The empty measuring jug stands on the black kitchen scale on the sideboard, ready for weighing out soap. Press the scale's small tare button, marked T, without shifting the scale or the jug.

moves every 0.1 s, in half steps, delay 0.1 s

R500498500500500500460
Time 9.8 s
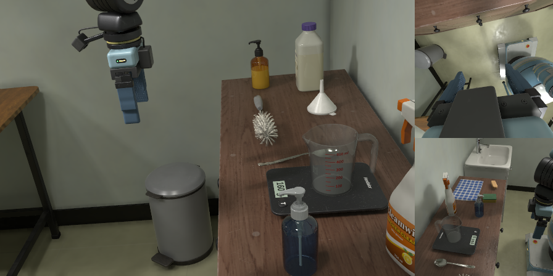C527 R455590468500600500498500400094e399473392

R513498494500500498460
R534500487501500496460
R560502479499500494460
R579508474499500492460
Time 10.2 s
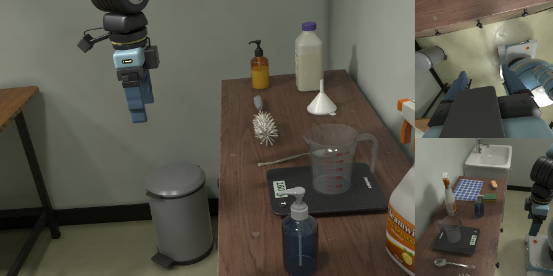C527 R460590467502600500498500400076e400473392

R592514468500500490460
R595520465500500490460
R597528465500500490460
R597532465500500490460
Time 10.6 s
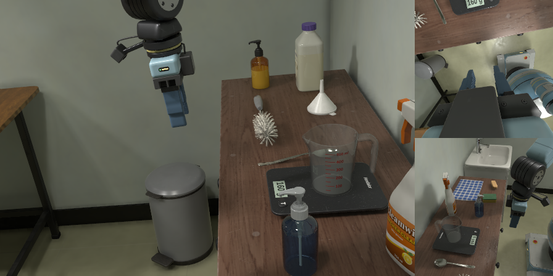C527 R479594460508600500498500400040e406475394

R594538467500500490465
R591542466500500488500
R588548470500500488500
R586552469500500488500
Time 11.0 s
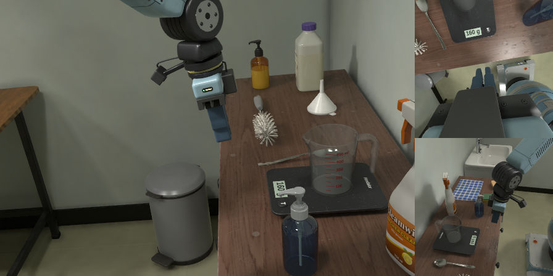C527 R499603453515599500498500400004e416480397

R583560473500500490500
R577564476500500490500
R568564479500500490500
R555558483500500490500
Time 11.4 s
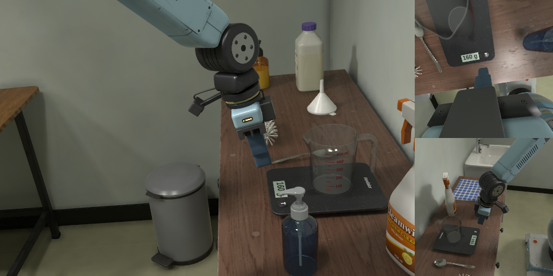C527 R516616448522598499498500400000e428487402

R540548490
R527536494501500496500
R515520496
R504506499
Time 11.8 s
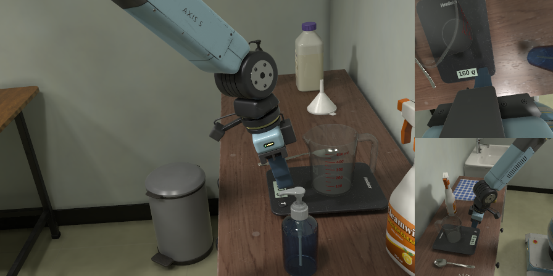C527 R524626446526597499498500400000e436494406

hold
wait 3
R498496500
R498494500
hold
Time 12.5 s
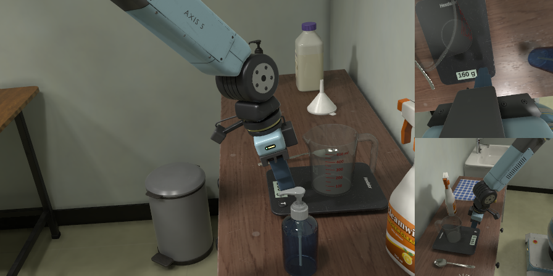C527 R524626446526597499498500400000e437494406

hold
R498500500
R498514500
R500528500
R502534500
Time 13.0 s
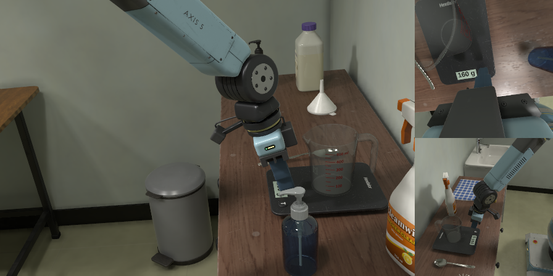C527 R524627445526597499498500400000e437495407

R500530500
R498524500
R498520500
R500510500
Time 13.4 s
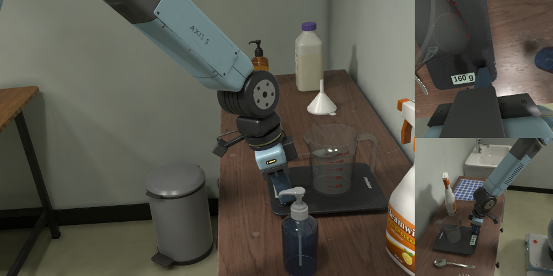C527 R524634446526597499498500400000e440498409

hold
hold
R500480500
R498458500500500500540
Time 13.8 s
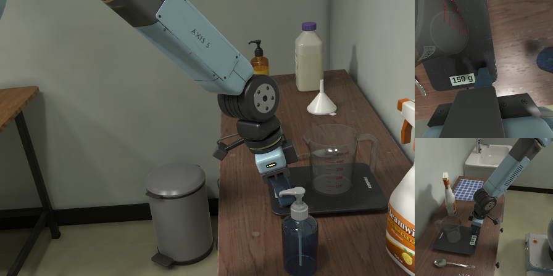C527 R524635446526597499498500400000e440499410

R488432500500500500540
R476420500500500500540
R457408501500500500540
R445408501500500500540
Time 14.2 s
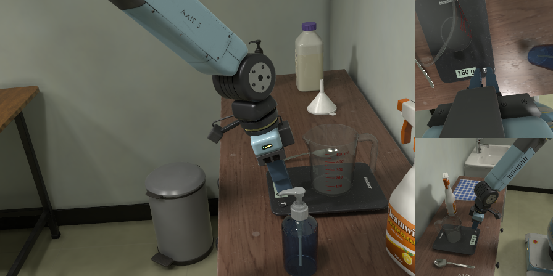C527 R522624446526597499498500400019e434492405

R439414502500500500540
R443426501500500500540
R451442500500500500540
R463456502500500500539
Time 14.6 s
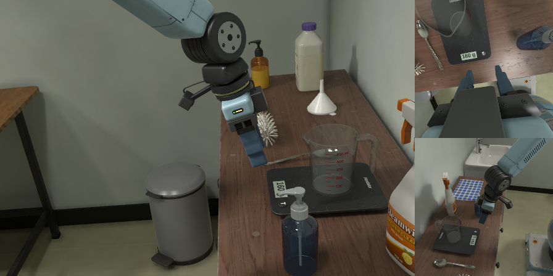C527 R510607446526597500498500400055e420482399

R480474501
hold
R498498500
hold
